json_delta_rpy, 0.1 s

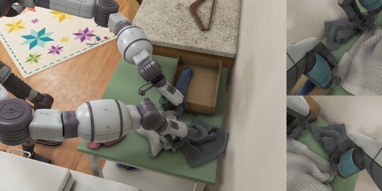R 977 -217 44, -3 0 -100, 96 26 -3, 0, tips 21 56 150, 30 67 154, 7 63 152. L 939 -44 37, -2 11 -99, -99 14 3, 34, tips 21 -31 154, 30 -85 155, 6 -85 155. Camera 1004 -855 1079, -16 63 -76, 97 23 -1

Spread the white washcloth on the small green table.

{"left": {"position": {"x": 0.2, "y": 0.7, "z": -3.0}}}
